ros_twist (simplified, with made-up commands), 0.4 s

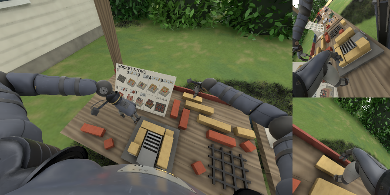R 669 -252 884, -1 0 -100, 98 -21 -1, 57, tips 15 11 124, 24 83 125, 6 83 125, -10 40 66, -21 39 59. L 337 158 951, 0 0 -100, 16 99 0, 61, tips 15 -8 125, 24 -85 126, 6 -85 126, -10 -40 66, -21 -39 59. Base. Camera 122 15 1465, 59 12 -80, 21 -98 0

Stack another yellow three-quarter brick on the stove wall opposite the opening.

right_twist: {linear: {x: 0.000, y: -0.002, z: -0.089}, angular: {x: 0.00, y: 0.00, z: 0.00}}
right_gripper: {position: 0.056}
right_thumb: {thumb_x: 0.000, thumb_y: 0.005, thumb_z: 0.000}
right_index: {index_x: 0.000, index_y: -0.005, index_z: 0.000}
right_middle: {middle_x: 0.000, middle_y: -0.006, middle_z: 0.001}
right_ring: {ring_x: 0.000, ring_y: 0.000, ring_z: 0.000}
right_little: {little_x: 0.000, little_y: 0.000, little_z: 0.000}
left_twist: {linear: {x: 0.000, y: 0.000, z: 0.000}, angular: {x: 0.00, y: 0.00, z: 0.00}}
left_gripper: {position: 0.061}
left_thumb: {thumb_x: 0.000, thumb_y: 0.000, thumb_z: 0.000}
left_index: {index_x: 0.000, index_y: 0.000, index_z: 0.000}
left_middle: {middle_x: 0.000, middle_y: 0.000, middle_z: 0.000}
left_ring: {ring_x: 0.000, ring_y: 0.000, ring_z: 0.000}
left_little: {little_x: 0.000, little_y: 0.000, little_z: 0.000}
cmd_vel: {linear: {x: 0.000, y: 0.000}, angular: {z: 0.000}}
